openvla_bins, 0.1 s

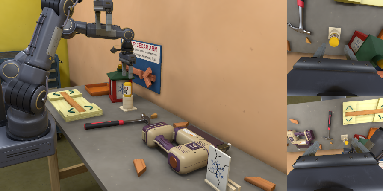R -185 -312 1222, -2 95 31, -52 -27 81, 110. L -91 -114 1484, -2 95 31, -52 -27 81, 62. Base. Camera 1411, 1 -95 -31

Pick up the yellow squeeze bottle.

128 128 128 128 128 128 255 128 128 128 128 128 128 145 128 128 128
